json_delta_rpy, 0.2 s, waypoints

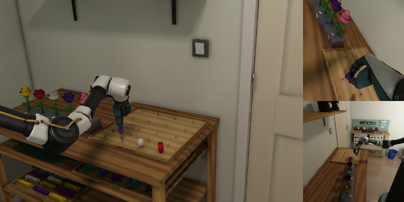R 520 -522 97, 0 0 -100, 97 26 0, 13, tips 15 32 124, 24 60 126, 6 61 125, -10 41 61, -21 40 55. Base. Camera -713 -872 693, 92 15 -37, 15 -99 -5

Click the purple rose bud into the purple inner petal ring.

{"arm": {"position": {"x": 15.0, "y": 28.4, "z": 41.6}, "rotation": {"roll": 0.1, "pitch": 0.0, "yaw": -4.9}, "grip": 0.00, "thumb": {"thumb_x": 0.3, "thumb_y": 6.2, "thumb_z": -1.6}, "index": {"index_x": -0.3, "index_y": -3.3, "index_z": -1.1}, "middle": {"middle_x": -0.1, "middle_y": -2.6, "middle_z": -0.9}, "ring": {"ring_x": 0.0, "ring_y": 0.8, "ring_z": -1.8}, "little": {"little_x": 0.0, "little_y": 1.0, "little_z": -0.9}}}
